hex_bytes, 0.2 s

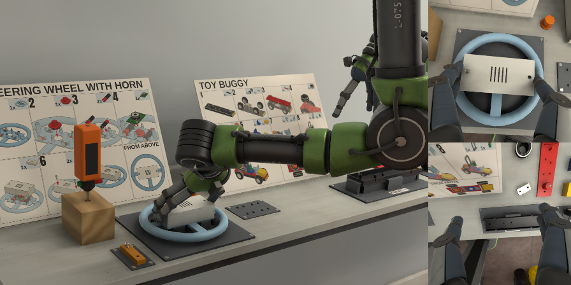R 406 331 1513, -9 99 12, 81 0 59, 126, tips 0 -75 146, 12 74 147, -12 74 147. L -27 477 1119, -34 81 47, 82 0 58, 110, tips 0 62 146, 12 -65 147, -12 -65 147. Base. Camera 524, 2 28 96, 100 -7 0

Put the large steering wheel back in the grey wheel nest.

8008008008008008000008008008008008008008008008007FC7FF8048008008003F6800800800800800800800800800800800800
